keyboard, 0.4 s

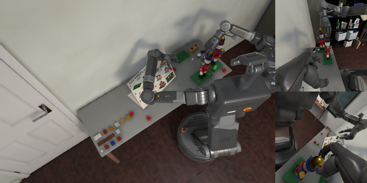R 459 1314 985, -1 100 0, -74 0 -67, 35, tips 15 22 124, 24 72 126, 6 72 125, -10 41 66, -21 40 59. L 170 1304 870, 38 86 -33, -66 0 -75, 39, tips 15 -9 124, 15 -84 125, 6 -43 74, -10 -40 66, -22 -39 60. Base. Camera 1684, -7 89 45, 100 8 0

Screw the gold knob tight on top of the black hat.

R> q19 x12 thumb 0 4 0 index 0 -8 0 middle 0 -7 0 L> x1
